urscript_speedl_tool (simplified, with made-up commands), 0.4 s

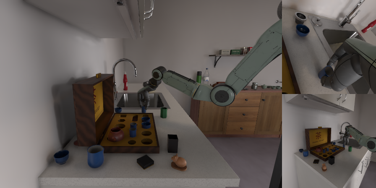R 18 309 938, 0 100 0, -59 0 81, 17, tips 20 31 148, 20 82 150, 8 52 89, -14 48 79. Base. Camera 354, 0 23 97, 100 0 0

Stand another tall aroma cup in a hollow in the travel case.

speedl(in_tool([0.000, 0.000, 0.000, 0.00, 0.00, 0.00]), a=5)
rq_move(255)
set_thumb([0.002, 0.017, -0.005])
set_index([0.002, -0.017, -0.004])
set_middle([0.000, 0.000, -0.009])
set_ring([0.000, 0.000, -0.008])
set_base([0.000, 0.000, 0.000])
